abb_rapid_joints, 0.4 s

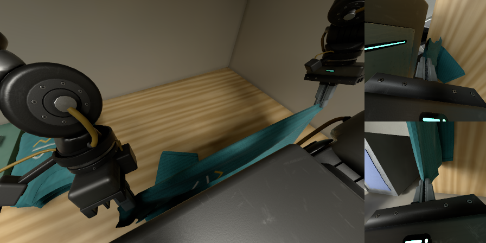R joints 1 140 -23 117 -74 43 12, 210 -581 1047, -38 -1 -92, 92 2 -38, 3. L joints 124 11 -82 138 -49 46 -29, 197 47 1047, -38 -1 -93, 92 2 -38, 3. Torso joints 641. Base. Head -25 51. Camera 119 -32 1332, 57 -27 -77, -42 -91 0
T_ROB_R: MoveAbsJ [0.8,139.8,-22.7,117.1,-74.0,43.0,11.7], vmax, fine, tool0;
T_ROB_R: g_MoveTo 3.4;
T_ROB_L: MoveAbsJ [124.2,10.9,-81.7,137.8,-48.8,45.7,-28.8], vmax, fine, tool0;
T_ROB_L: g_MoveTo 3.5;
Set_torso [641.5];
Set_base [0.0,0.0,0.0];
Set_head [-24.9,50.7];

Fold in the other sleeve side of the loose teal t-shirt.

T_ROB_R: MoveAbsJ [-5.4,138.4,-18.7,114.4,-72.8,42.6,14.1], vmax, fine, tool0;
T_ROB_R: g_MoveTo 0.0;
T_ROB_L: MoveAbsJ [121.8,11.3,-86.1,134.8,-52.3,44.9,-36.6], vmax, fine, tool0;
T_ROB_L: g_MoveTo 0.0;
Set_base [-0.1,0.0,0.0];
